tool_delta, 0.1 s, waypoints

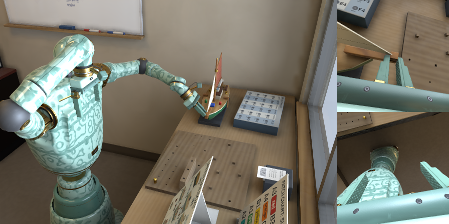R -283 522 951, 0 100 0, -32 0 -95, 110. L 182 833 1424, 67 71 -24, -33 -1 -94, 15. Base. Camera 1800, 0 50 87, 100 1 0

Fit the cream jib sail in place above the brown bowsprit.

R499499500500500500500 L492500507500500500485 B500500500
